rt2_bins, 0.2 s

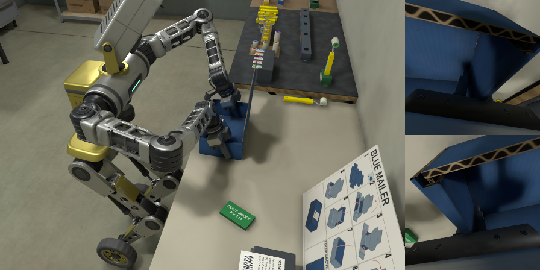R 455 -30 803, 40 1 -92, -1 100 0, 10. L 451 223 802, 39 13 -91, -2 99 13, 19. Base. Camera 579 -882 1658, -19 72 -66, 97 24 -1

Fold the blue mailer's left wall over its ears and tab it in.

0 128 128 128 128 128 128 236 128 128 126 128 127 128 221 128 128 128
